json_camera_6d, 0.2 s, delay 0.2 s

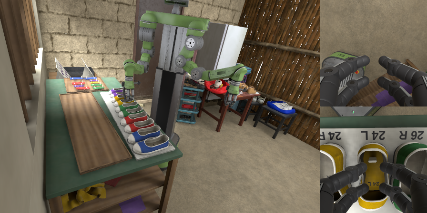R -244 -62 1340, -12 88 46, 49 45 -74, 18, tips 19 -17 147, 18 17 147, -18 16 147, -18 -16 146. L 505 -20 1297, -13 89 44, -10 43 -90, 12, tips 18 15 147, 18 -14 147, -18 -14 147, -18 14 147. Base. Camera 1420, 13 -89 -44
{"right": {"position": [-0.244, -0.062, 1.340], "rotation": [0.863, -0.132, 0.487, 0.490, 0.453, -0.745], "gripper": 0.018, "thumb": [0.019, -0.017, 0.147], "index": [0.018, 0.017, 0.147], "middle": [-0.018, 0.016, 0.147], "ring": [-0.018, -0.016, 0.146]}, "left": {"position": [0.505, -0.020, 1.297], "rotation": [0.986, 0.161, -0.032, -0.100, 0.434, -0.895], "gripper": 0.012, "thumb": [0.018, 0.015, 0.147], "index": [0.018, -0.014, 0.147], "middle": [-0.018, -0.014, 0.147], "ring": [-0.018, 0.014, 0.147]}, "base": [0.000, 0.000, 0.000]}

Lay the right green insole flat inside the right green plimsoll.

{"right": {"position": [-0.249, -0.094, 1.327], "rotation": [0.864, -0.121, 0.489, 0.486, 0.454, -0.747], "gripper": 0.014, "thumb": [0.019, -0.016, 0.146], "index": [0.018, 0.016, 0.146], "middle": [-0.018, 0.015, 0.145], "ring": [-0.018, -0.015, 0.145]}, "left": {"position": [0.505, -0.020, 1.297], "rotation": [0.987, 0.160, -0.032, -0.100, 0.434, -0.895], "gripper": 0.013, "thumb": [0.018, 0.015, 0.147], "index": [0.018, -0.014, 0.147], "middle": [-0.018, -0.015, 0.147], "ring": [-0.018, 0.015, 0.147]}, "base": [0.000, 0.000, 0.000]}
